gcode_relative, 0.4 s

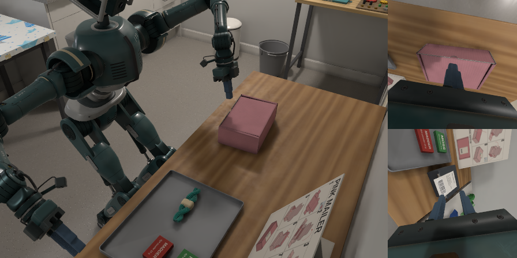R 509 -653 968, 81 5 -58, 58 3 82, 35. L 496 136 938, 27 -12 -96, 8 99 -10, 0. Base. Camera 977 -895 1682, -41 66 -63, 85 53 0

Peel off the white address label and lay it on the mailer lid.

T1 G91 G1 X25.5 Y-1.6 Z-65.4
